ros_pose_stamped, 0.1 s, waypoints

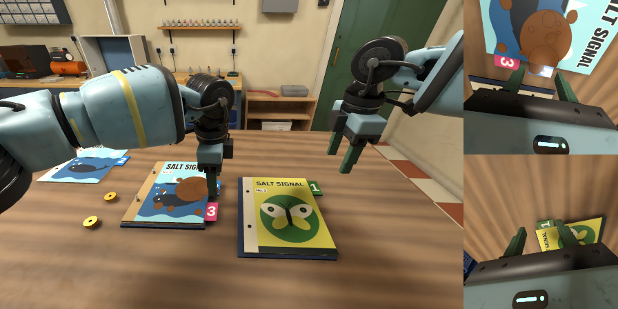R 563 -305 98, 1 0 -100, -99 16 -1, 60. L 589 -13 40, 0 1 -100, 99 -16 0, 60. Base. Head -7 34. Camera 242 -11 351, 82 -11 -56, -13 -99 0
right_pose: {position: {x: 0.5635, y: -0.3048, z: 0.0979}, orientation: {x: -0.647, y: 0.762, z: -0.005, w: 0.005}}
right_gripper: {position: 0.0602}
left_pose: {position: {x: 0.5886, y: -0.0134, z: 0.0404}, orientation: {x: -0.762, y: -0.648, z: -0.005, w: 0.002}}
left_gripper: {position: 0.0603}
base: {forward: 0.0000, left: 0.0000, turn_left: 0.000}
head: {pan: -0.129, tilt: 0.595}

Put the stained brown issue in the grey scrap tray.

right_pose: {position: {x: 0.5635, y: -0.3048, z: 0.0979}, orientation: {x: -0.647, y: 0.762, z: 0.001, w: 0.006}}
left_pose: {position: {x: 0.5886, y: -0.0133, z: 0.0261}, orientation: {x: -0.765, y: -0.644, z: -0.005, w: 0.001}}
base: {forward: 0.0006, left: 0.0000, turn_left: -0.001}
